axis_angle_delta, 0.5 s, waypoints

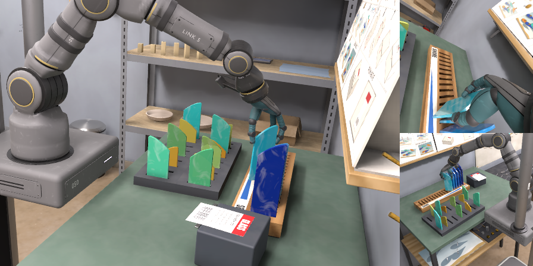R 562 161 156, 0 -9 -100, 74 67 -6, 41, tips 13 12 104, 18 57 104, 4 74 106. Base. Camera 652 -805 498, -23 91 -34, 96 27 8

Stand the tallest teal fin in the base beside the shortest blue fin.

position: 2.5 -0.5 0.2; rotation: -0.01 -0.02 -1.00 26.6; gripper: 2.7; thumb: 0.0 1.5 -0.2; index: 0.0 0.0 0.0; middle: 0.0 -1.4 -0.2
base: 0.0 0.0 0.0
